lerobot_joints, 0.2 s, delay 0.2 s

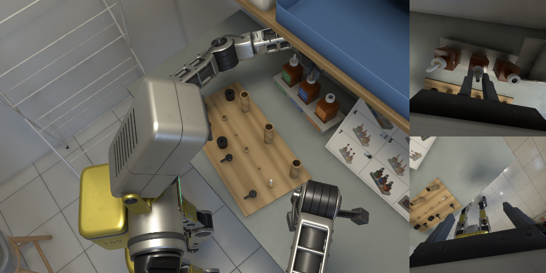R joints 128 38 -99 104 -58 97 -114, 379 -138 1209, 0 0 -100, 0 -100 0, 110. L joints 77 44 -62 53 71 -99 30, 561 409 1012, 0 1 -100, 41 -91 -1, 21. Torso joints 470. Base. Camera 242 -325 2049, -6 48 -88, 98 -12 -13
{"right_j1.pos": 128.0, "right_j2.pos": 38.2, "right_j3.pos": -99.5, "right_j4.pos": 104.3, "right_j5.pos": -57.8, "right_j6.pos": 96.7, "right_j7.pos": -114.4, "right_grip.pos": 100, "left_j1.pos": 77.2, "left_j2.pos": 43.7, "left_j3.pos": -62.3, "left_j4.pos": 52.7, "left_j5.pos": 70.6, "left_j6.pos": -98.7, "left_j7.pos": 29.7, "left_grip.pos": 19, "t1.pos": 470.2, "forward.pos": 0.0, "left.pos": 0.0, "turn_left.pos": 0.0}

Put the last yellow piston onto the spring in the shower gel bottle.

{"right_j1.pos": 128.0, "right_j2.pos": 38.2, "right_j3.pos": -99.5, "right_j4.pos": 104.3, "right_j5.pos": -57.8, "right_j6.pos": 96.7, "right_j7.pos": -114.4, "right_grip.pos": 100, "left_j1.pos": 77.6, "left_j2.pos": 43.8, "left_j3.pos": -62.2, "left_j4.pos": 52.8, "left_j5.pos": 70.6, "left_j6.pos": -99.2, "left_j7.pos": 29.6, "left_grip.pos": 19, "t1.pos": 470.3, "forward.pos": 0.0, "left.pos": 0.0, "turn_left.pos": 0.0}
